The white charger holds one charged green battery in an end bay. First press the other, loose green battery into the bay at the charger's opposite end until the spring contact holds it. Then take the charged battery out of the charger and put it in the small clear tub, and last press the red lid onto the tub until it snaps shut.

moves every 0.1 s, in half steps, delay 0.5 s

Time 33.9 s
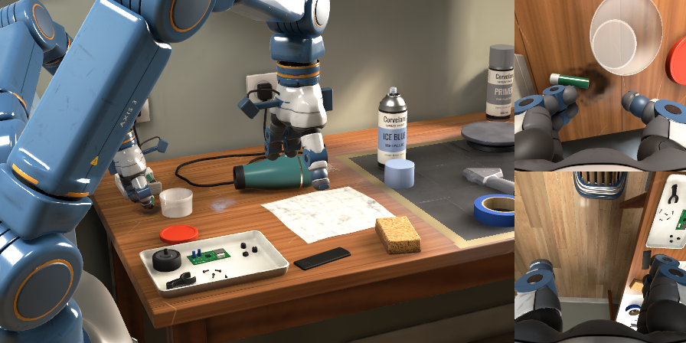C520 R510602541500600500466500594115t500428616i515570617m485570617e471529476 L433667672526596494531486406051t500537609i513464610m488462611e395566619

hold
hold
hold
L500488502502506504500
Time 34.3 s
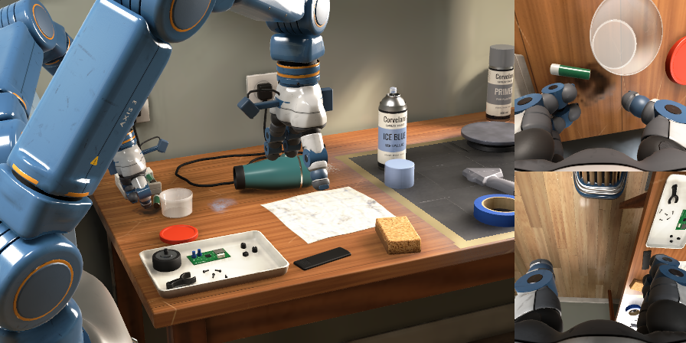C520 R510602541500600500466500594115t500428616i515570617m485570617e471529476 L433667672526596494531486406050t500537609i515464610m485464610e395566619

L500478504503514510500t500498499i500502499m500502499
L502466506505524514500
L503462510505532514500t500499500i500501500m500501500
L505470514505546514500t500495498i500504499m500504499
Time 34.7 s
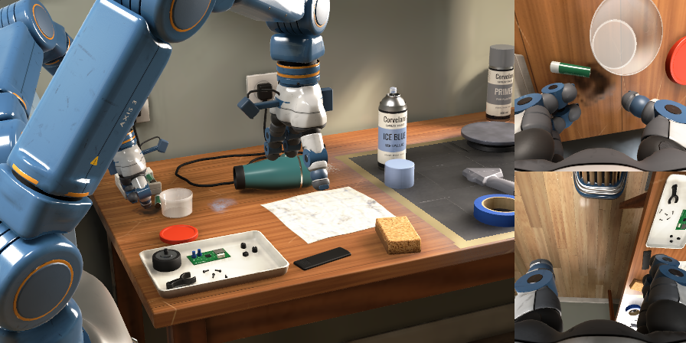C520 R510602541500600500466500594115t500428616i515570617m485570617e471529476 L433667672526596494531486406050t500537609i515464610m485464610e395566619

L507484516505562512500t500495500i500505500m500505500
L509496519505572508500t500495500i500505500
L510500523504578504500t500495500i500505500m500505500
L512502521506580504500t500498500i500503500
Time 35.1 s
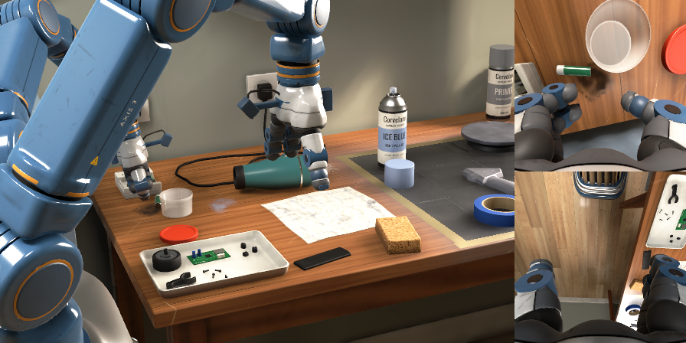C520 R510602541500600500466500594115t500428616i515570617m485570617e471529476 L433660674516598494515491402048t500535608i515466610m485465610e399563618

L512502521506580504500t500497499i500503499m500503499e507530510
L510500521506578502500t500498500i500502500m500502500
L508502524508578501500t500499500
L512502521508580499500t500496498i500504499m500504499
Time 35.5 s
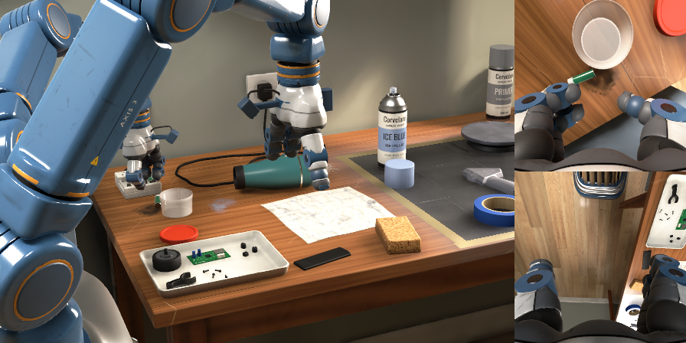C520 R510602541500600500466500594115t500428616i515570617m485570617e471529476 L435658678506599492463495407038t500531608i515470610m485470609e403569620

L511504519506576500500t500496500i500504500m500504500
L507516516506558500500t500499500i500501500m500501500
L503526512504538500500t500497499i500503499m500503499
L500534506502520500500t500500501i500501500m500501500
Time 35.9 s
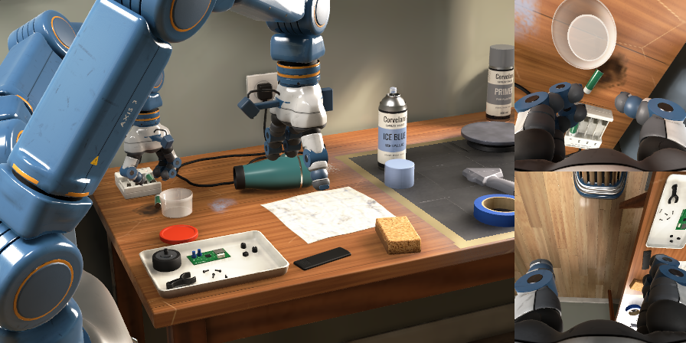C520 R510602541500600500466500594115t500428616i515570617m485570617e471529476 L438658683500600496416498446033t500528608i515473609m485472609e404574622

L502538500t500497499i500503499m500503499
L500534498t500499501i500501501m500501501
L496524498t500498499i500502499m500502499
L488516497t500495497i500505498m500505498
